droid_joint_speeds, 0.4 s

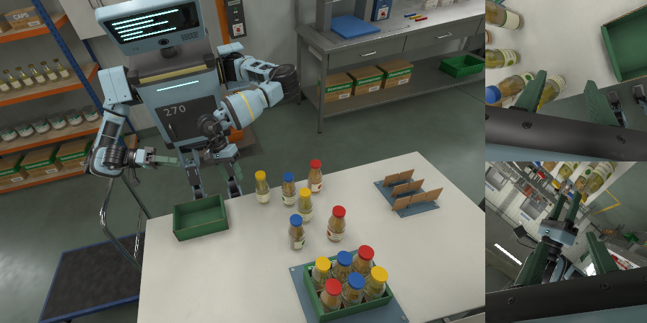R joints 46 36 -29 121 90 -56 97, 429 -53 288, 21 94 -26, -60 -9 -80, 53. L joints 111 28 -100 107 75 -89 43, 486 131 207, 32 18 -93, -54 -77 -34, 53. Torso joints 499. Base. Camera 1143 143 878, -73 4 -68, 19 97 -15

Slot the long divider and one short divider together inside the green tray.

[-0.01, -0.16, 0.06, -0.11, 0.31, 0.04, 0.12, 0.52, 0.05, 0.09, -0.07, -0.06, 0.17, -0.11, -0.79, 0.52, 0.000, 0.000, 0.000, 0.000]
